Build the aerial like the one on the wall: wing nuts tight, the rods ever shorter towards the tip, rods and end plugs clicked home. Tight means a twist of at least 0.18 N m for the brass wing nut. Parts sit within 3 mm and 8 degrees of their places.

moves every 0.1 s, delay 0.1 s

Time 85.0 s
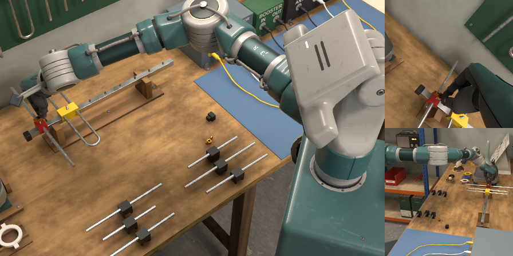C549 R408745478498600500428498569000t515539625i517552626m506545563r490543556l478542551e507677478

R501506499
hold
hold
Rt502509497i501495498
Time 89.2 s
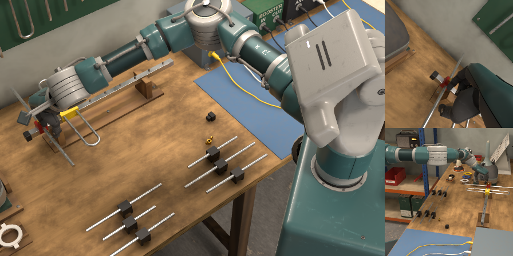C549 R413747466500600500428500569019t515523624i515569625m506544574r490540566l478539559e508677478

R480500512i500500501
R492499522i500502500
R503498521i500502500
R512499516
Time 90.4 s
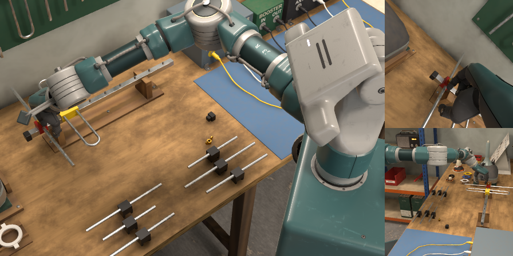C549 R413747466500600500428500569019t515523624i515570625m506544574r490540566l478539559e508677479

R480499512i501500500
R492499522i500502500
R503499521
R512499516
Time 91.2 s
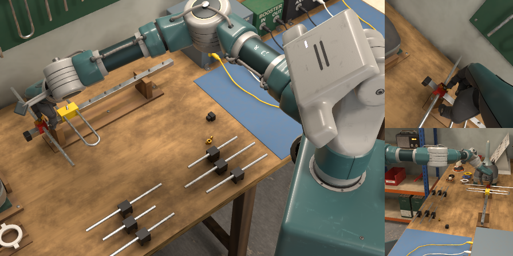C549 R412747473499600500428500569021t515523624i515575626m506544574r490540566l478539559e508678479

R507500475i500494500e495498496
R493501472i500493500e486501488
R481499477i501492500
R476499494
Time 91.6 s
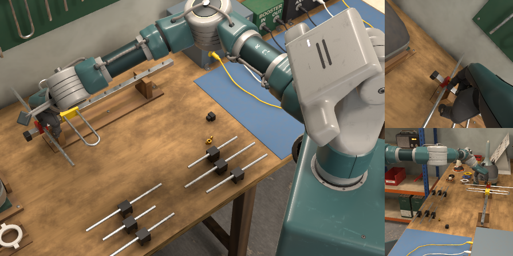C549 R413748466500600500428500569019t515523624i515570626m506544574r490540566l478539559e508677478

R480499512i501500500
R492499522i500502500
R502499521
R512499516i499502500
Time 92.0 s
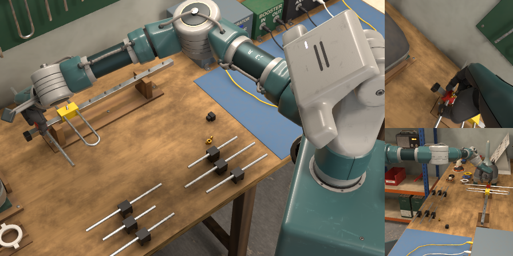C549 R407748470500600500428500569019t515523624i516569626m506544574r490540566l478539559e503678474

R517499510
R519499501
R519500494e510496508
R513500487i500496499
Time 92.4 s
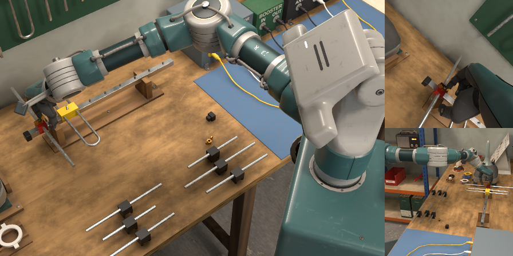C549 R412747473499600500428500569021t515523624i515575626m506544574r490540566l478539559e508678479

R506500484i500494499
R501500487i501493499
Ri501493499
Ri501493499
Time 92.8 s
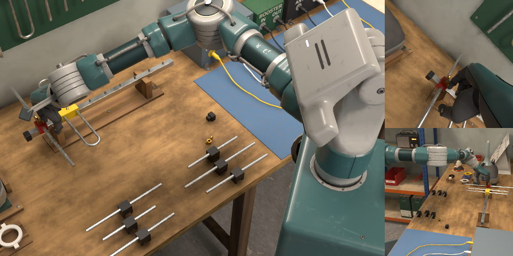C549 R415748470500600500428500569021t515523624i514573626m506544574r490540566l478539559e509677480

Ri501493499
hold
hold
R500499492
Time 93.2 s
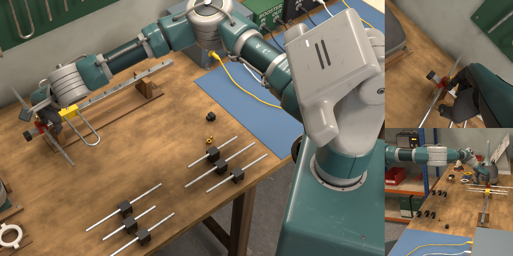C549 R415748470500600500428500569018t515523624i515568625m506544574r490540566l478539559e509677479

R499499485i501498500
R492499482
R483499487i500503500
R480499499i499504500
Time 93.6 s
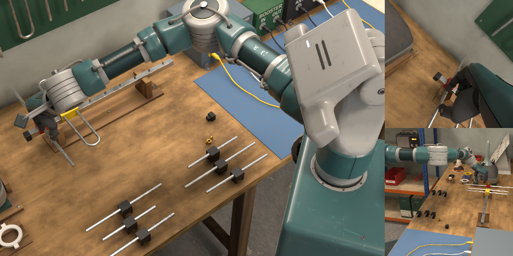C549 R412747464500600500428500569017t515523624i516566625m506544574r490540566l478539559e507677478

R483499512
R491499520
R500499520
R509499516
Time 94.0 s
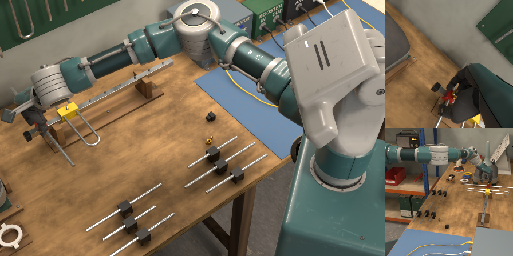C549 R406748469500600500428500569019t515523624i515570625m506544574r490540566l478539559e503679474

R515499513
R518499506
R520499498i499499500
R518500487i499498500
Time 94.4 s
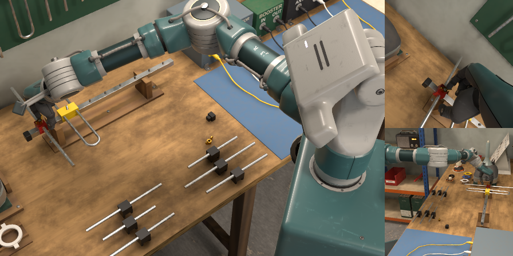C549 R411747473500600500427500569021t515523624i515573625m506544574r490540566l478539559e508679478

R512500478i500495500
R499500473i500493500
R484499473i501492500
R477499486
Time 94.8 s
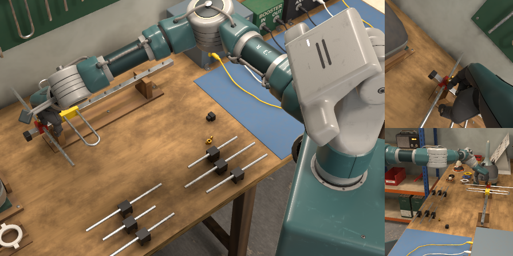C549 R414747467500600500428500569020t515523624i514571626m506544574r490540566l478539559e509679479

R477500506i501499500e484501486
R487500520i500502500
R498498523
R509498518
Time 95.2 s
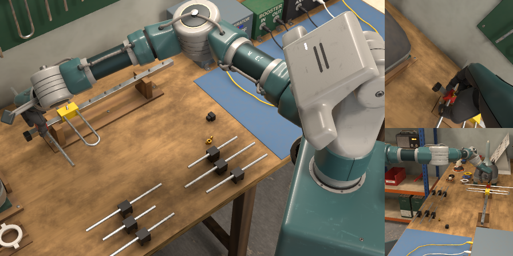C549 R406748469500600500428500569019t515523624i515569626m506544574r490540566l478539559e503679474

R516499513
R519499505
R520499497
R517500487
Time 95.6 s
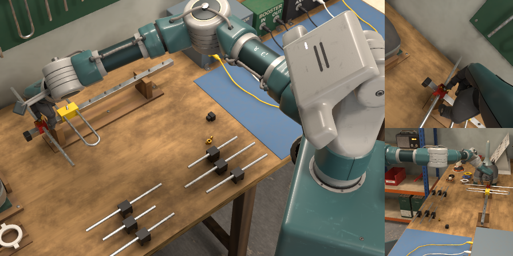C549 R412747474500600500427500569021t515523624i515574626m506544574r490540566l478539559e508679479

R511500477i499495499
R499500473i500493498
R484500473i501493498
R476500487i501495499
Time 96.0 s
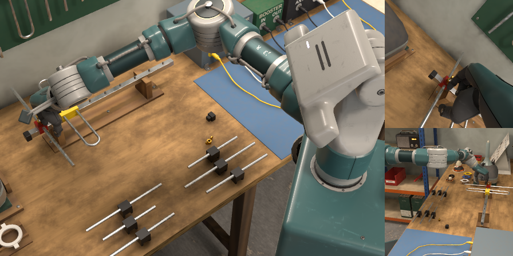C549 R414747467500600500428500569019t515523624i514570625m506544574r490540566l478539559e509679479

R477500506i500499500
R488499520i500501501e494498495
R499499522i500502501
R508498518
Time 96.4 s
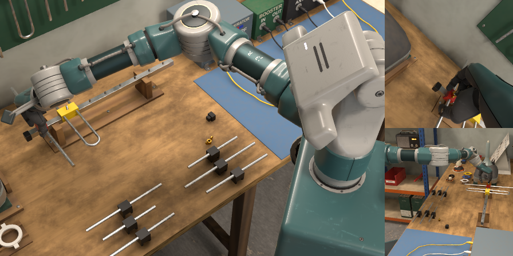C549 R406748469500600500428500569019t515523624i515569625m506544574r490540566l478539559e503680474

R515499513
R519499505
R520499497
R516499490
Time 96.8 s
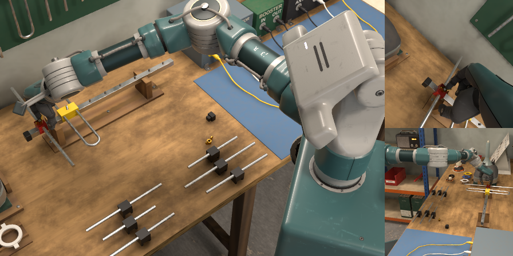C549 R412748473500600500427500569021t515523624i515574626m506544574r490540566l478539559e508679478

R509500484i499494499
R504500485i500491499
R502500489i501487498
Ri502484498
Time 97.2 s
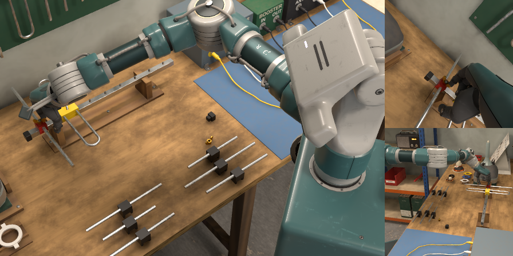C549 R415747471500600500428499570025t515523624i513581626m506544574r490540566l478539559e510679480

Ri503482498
Ri503480497
Ri503479497
Ri504477496
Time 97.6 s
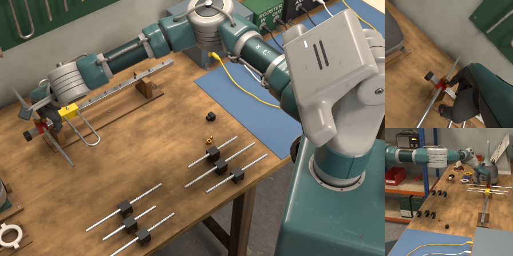C549 R415747471500600501428499570024t515523624i513579626m506544574r490540566l478539559e510679480

Ri504476496
R501499495499497499500i504475495
R498498506498492498500i504475495
R496498514497486497500i504475494
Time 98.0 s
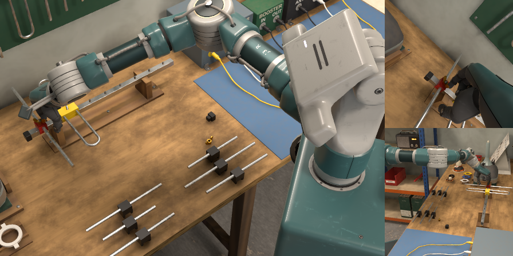C549 R414747471500600500427500568022t515523624i514575626m506544574r490540566l478539559e510679480

R498497513497483497500i504478494
R500497505497482497500i502487496
R501498502498482497500i500501501
R501500502498483496500i498515505
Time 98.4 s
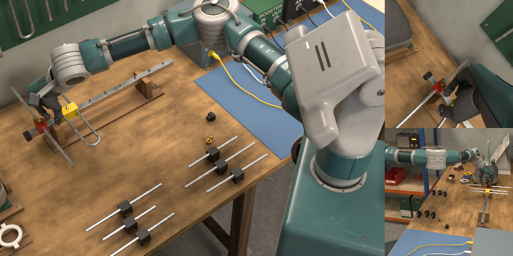C549 R413747475506600496413507550010t515523624i518551620m506544574r490540566l478539559e512679482

R502499502499483496500i497517505
R502498501499483496500i498514503
R502498501499483496500
R501499501499483496500e495500497
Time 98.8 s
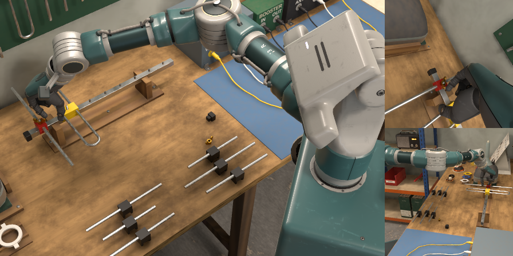C549 R414746477512599496405513528018t515523624i515569625m506544574r490540566l478539559e513680482

R501499500499483496500
R501498501500483496500
R501498501500483495500
R501499498500485496500
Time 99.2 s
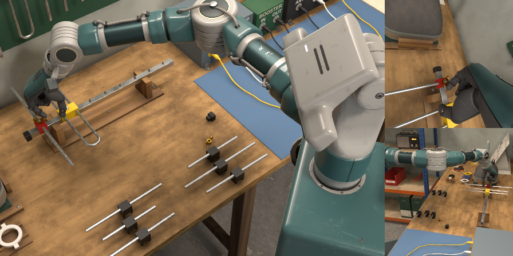C549 R415746478519598499402519504019t515523624i515570625m506544574r490540566l478539559e511681481

R502499489500493497500
R502499482501501499500
R501498480500506500500
R499499479500506500500
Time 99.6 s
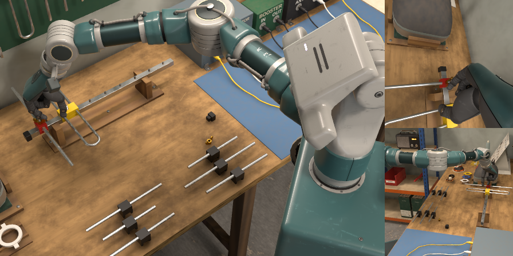C549 R415746476522598501402522498020t515523624i514572625m506544574r490540566l478539559e510681480

R498499477499506500500i501498500
R497499476499505500500i501497500
R497499477i502497500
Ri502496499
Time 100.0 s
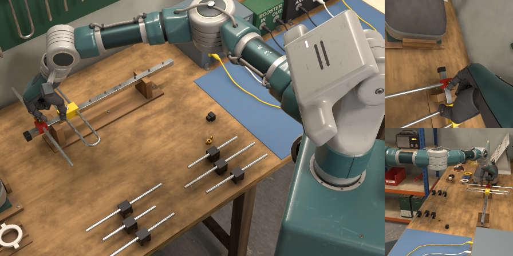C549 R415746474522598499403522510021t515523624i514573626m506544574r490540566l478539559e510680480

hold
Ri502495499
hold
R499499484i503495500
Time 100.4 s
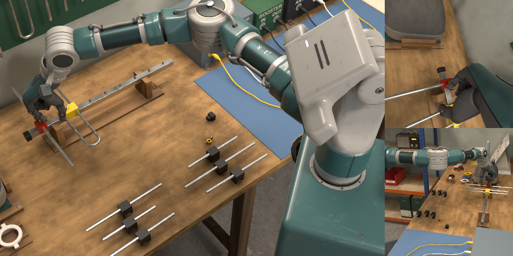C549 R415746474522597499403522512020t515523624i514572625m506544574r490540566l478539559e509680479

R501499490
R502499496i503494500e502501502
R503498500
R503494500
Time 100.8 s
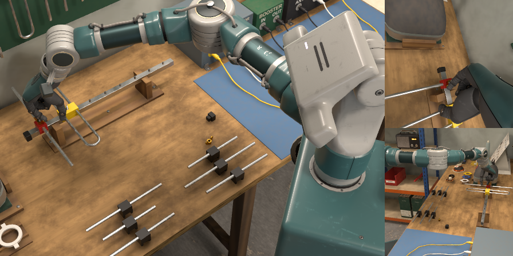C549 R415746474522598499403522509020t515523624i514571626m506544574r490540566l478539559e510680480

R503489499i503494499
R502484497499498503500i503495499
R502484498500499506500i501499500
R502482500501500509500i498503500
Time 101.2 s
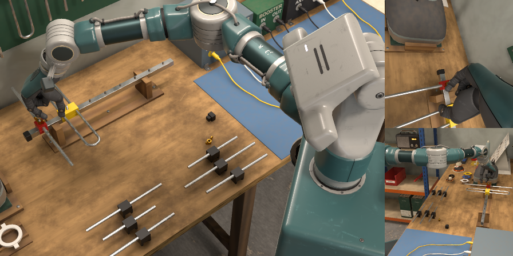C549 R415742474520598498402520506017t515523624i517566625m506544574r490540566l478539559e511678480

R503478501501500513500i498504500
R503477499501500513500i498504500
R503482499500500510500
R501489498500500506500
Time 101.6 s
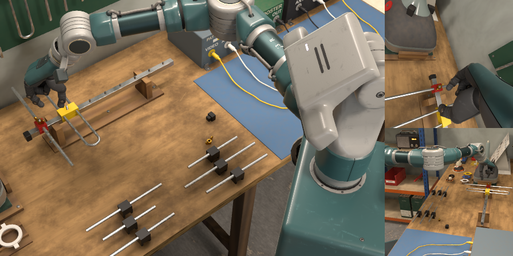C549 R416734475504600500400504507019t515523624i515570625m506544574r490540566l478539559e519676486

hold
hold
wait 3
R502499499
hold
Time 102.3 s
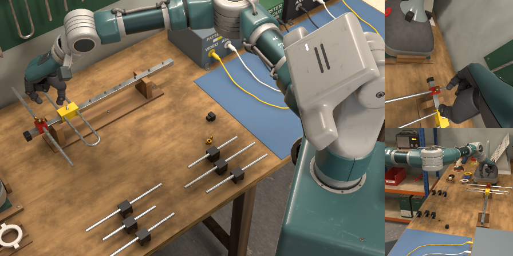C549 R416732475500600500400500507019t515523624i515570625m506544574r490540566l478539559e521676487

hold
R501500498
hold
hold
R501499499 B499499500
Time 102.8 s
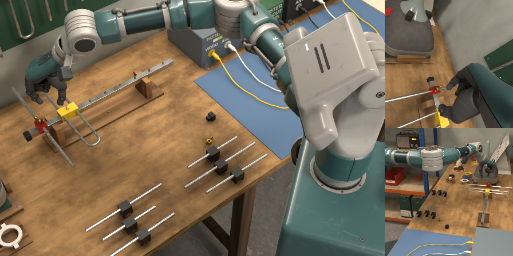C549 R416732475500600500400501507019t515523624i515570625m506544574r490540566l478539559e522676487

B496495500
B491487500
B485478500
B479468500
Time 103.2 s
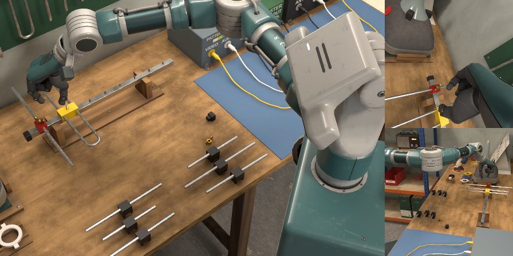C549 R418732476501600500400501507019t515523624i515570625m506544574r490540566l478539559e524676489

B474461500
B470455500
B467451500
B465448500
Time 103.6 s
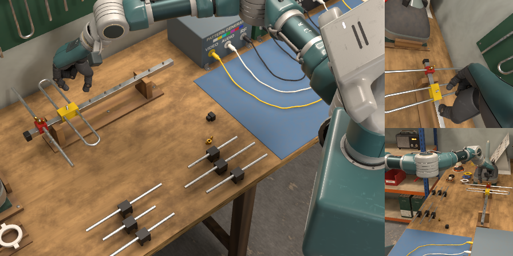C549 R432732488500600500400500507019t515523624i515570625m506544574r490540566l478539559e538676500

B464446501
B465446501
B466448500
B468452500
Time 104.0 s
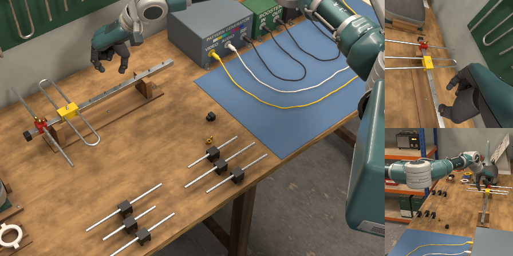C549 R452732503500600500400500507019t515523624i515570625m506544574r490540566l478539559e557676516

B471457500
B475464501
B481471500
B486479500
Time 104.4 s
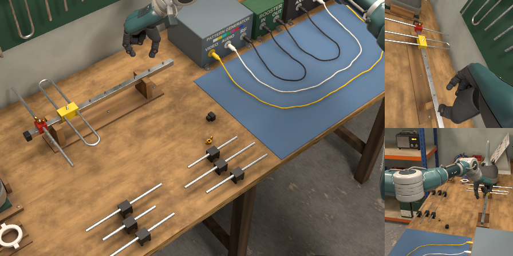C549 R469732517500600500400500507019t515523624i515570625m506544574r490540566l478539559e574676530

B492488500
hold
hold
hold
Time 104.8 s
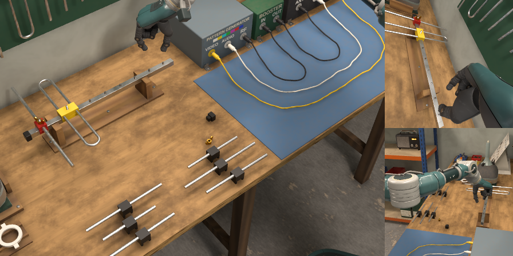C549 R475732522500600500400500507019t515523624i515570625m506544574r490540566l478539559e580676534

hold
hold
hold
hold
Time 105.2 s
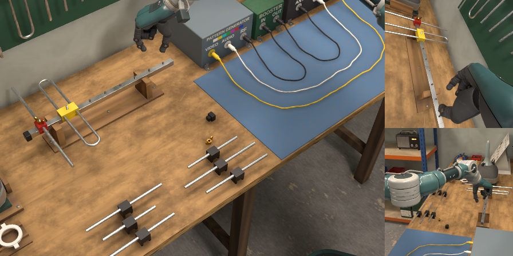C549 R474732521501600500400501507019t515523624i515570625m506544574r490540566l478539559e580676534

hold
R507500495500503500500
R515502491500507500500
R525503485500511500500
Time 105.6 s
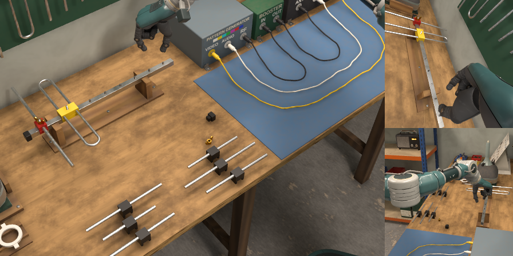C549 R475732521501600500400501508019t515523624i515570625m506544574r490540566l478539559e580676534

R531504481500514500500
R536506478500517500500
R537507477500518500500
R538507476500518500500e511499504
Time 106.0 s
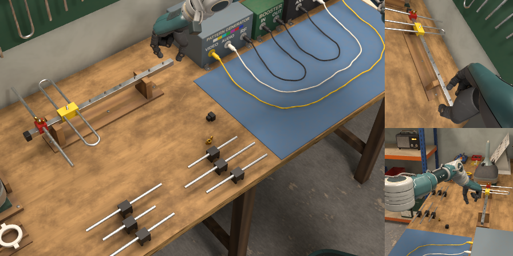C549 R486734514500600500404500527019t515523624i515570625m506544574r490540566l478539559e588676538

R538507476500518500500
R537509477500519499500
R535514478500519499500
R530523481500518499500
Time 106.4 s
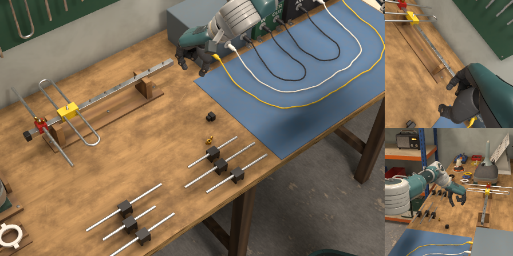C549 R502737505499600500414499550019t515523624i515570625m506544574r490540566l478539559e592676539

R525532484500518499500
R517539489500517499500e484515493
R510540493500514500500e485517493
R504533496500510500500e488515494
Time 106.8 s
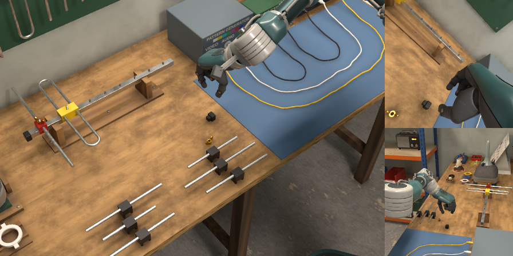C549 R512749499500600500429500570019t515523624i515570625m506544574r490540566l478539559e588681538

R502523498500506500500e492510496
R500511499e495505497
hold
hold
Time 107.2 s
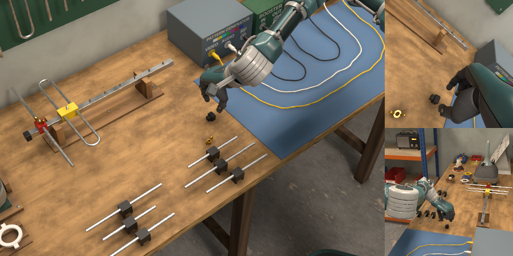C549 R513759498500600500436500577019t515523624i515570625m506544574r490540566l478539559e584685536

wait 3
R500499499
hold
R500499499
hold
hold
R500507498500501500500
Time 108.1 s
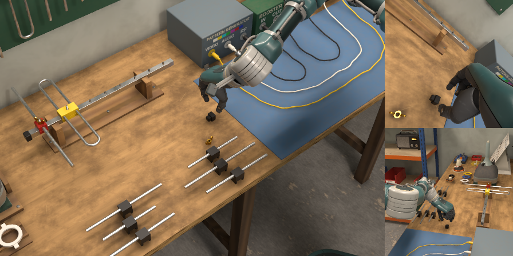C549 R512759498500600500436500577019t515523624i515570625m506544574r490540566l478539559e584685536

R499514498
R499520499
R500520499
R501518499
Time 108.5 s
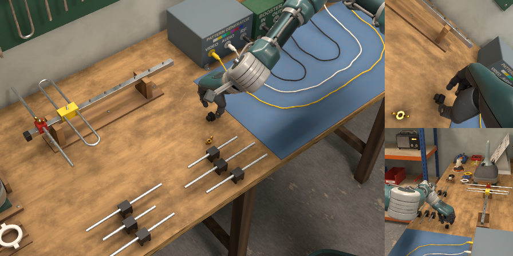C549 R512765498500600500437500577019t515523624i515570625m506544574r490540566l478539559e582688535

R501514499
R501507499
hold
hold
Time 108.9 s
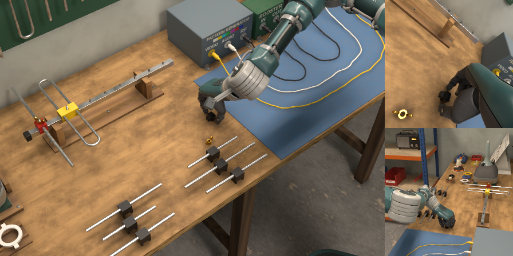C549 R512770498500600500437500577019t515523624i515570625m506544574r490540566l478539559e582691534

Rt500503500i500498500
Rt500505500i500496500
Rt500505500
Rt500505500i500496500
Rt500504500i500496500
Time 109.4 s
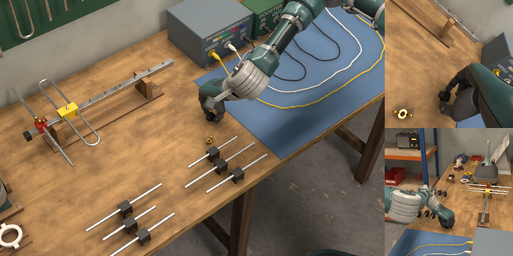C549 R512770498500600500437500577013t515528624i515567625m506544574r490540566l478539559e582691534

Rt500504500i500496500
Rt500504500i500496500
Rt500504500i500496500
Rt500501500i500499500
Rt501505498i501495498m500500499r500500499l500500499
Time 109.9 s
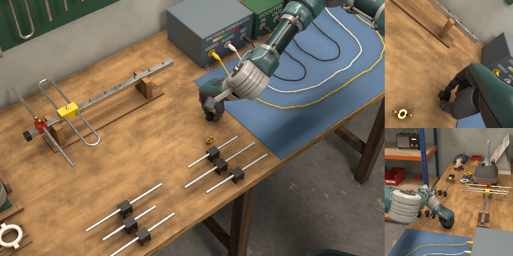C549 R512770498500600500437500577007t515532625i515563626m506544574r490540566l478539559e582691534

R500500499t501510497i502490497m500500497r500500497l501500497
Rt501513496i502488496
R500498499t501512496m500500497r500500497
R501490499t501512496m500500497r500500497l501500498
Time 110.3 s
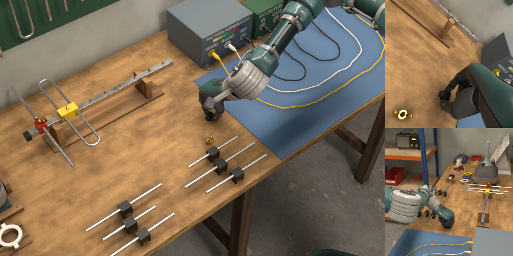C549 R512770498500600500437500577006t515533624i516562625m506544571r490540563l479539557e582691534

R501480499m500500497l500500498e502490502
R501467499m500500497r500500497l500500498e503483503
R500457500m500500497r500500497l500500498e505479504
R497451505e508477505
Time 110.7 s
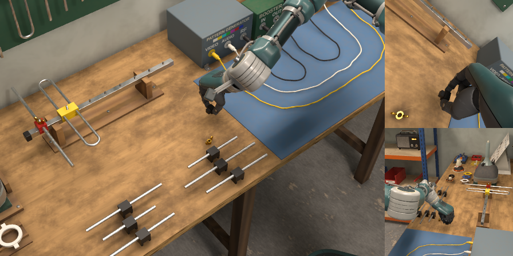C549 R512761498500600500437500577005t515533624i516562625m506544568r490540560l479539555e583687535

R494451512500501500500m500500497r500501497l500501498
R488458523
R483467533m500500497l500501498
R478479541
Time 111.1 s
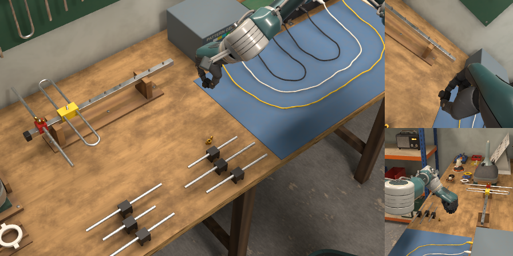C549 R508743505500600500437500578005t515533624i516562625m506544565r490541557l479540552e587679537

R477489545500501500500m500501498r499501499l500501499
R476497547
R476501546e498499499
R477508544r500502499
